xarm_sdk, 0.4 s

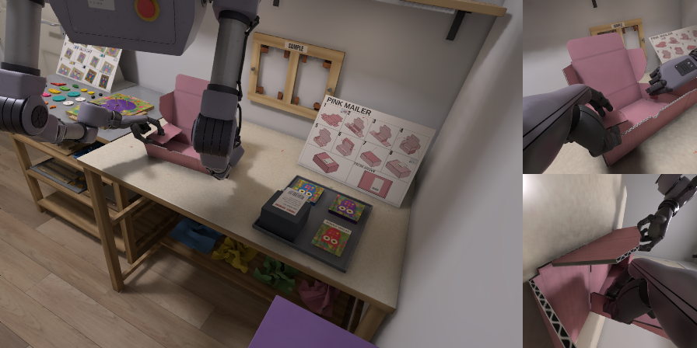R 280 -148 41, 84 -14 -52, 19 98 4, 0, tips 12 39 123, 21 50 126, 5 51 125, -12 43 56, -28 40 51. L 260 77 75, 6 -51 -86, -80 49 -35, 36, tips 21 -37 117, 24 -90 125, 5 -87 121, -11 -40 67, -27 -38 60. Base. Camera -766 -271 676, 82 -6 -56, 1 -99 12
right.set_servo_cartesian([280.4, -147.7, 41.3, 176.1, 58.7, 165.9])
right.set_gripper_position(0)
right.move_thumb(12.3, 39.3, 123.3)
right.move_index(20.7, 50.5, 125.6)
right.move_middle(5.0, 51.0, 125.1)
right.move_ring(-11.7, 42.5, 55.8)
right.move_little(-27.8, 40.3, 50.6)
left.set_servo_cartesian([260.2, 77.0, 75.3, -157.5, -22.3, -130.4])
left.set_gripper_position(321)
left.move_thumb(21.5, -37.3, 116.9)
left.move_index(24.4, -89.8, 125.0)
left.move_middle(5.0, -87.1, 120.8)
left.move_ring(-11.3, -40.1, 66.6)
left.move_little(-27.0, -37.6, 59.9)
base.move(0.0, 0.0, 0.0)

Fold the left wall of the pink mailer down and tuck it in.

right.set_servo_cartesian([278.7, -147.1, 34.7, 176.6, 58.2, 166.3])
right.move_thumb(19.9, 73.0, 105.5)
right.move_index(18.7, 30.6, 116.4)
right.move_middle(5.0, 35.4, 114.6)
right.move_ring(-11.6, 42.6, 55.7)
right.move_little(-27.6, 40.4, 50.5)
left.set_servo_cartesian([258.8, 87.7, 57.1, -160.5, -16.1, -141.0])
left.set_gripper_position(601)
left.move_thumb(15.2, -6.2, 122.8)
left.move_index(24.4, -89.9, 125.0)
left.move_middle(5.0, -87.7, 122.9)
left.move_ring(-11.3, -40.1, 66.8)
left.move_little(-27.0, -37.6, 60.0)
base.move(-0.1, 0.1, 0.0)
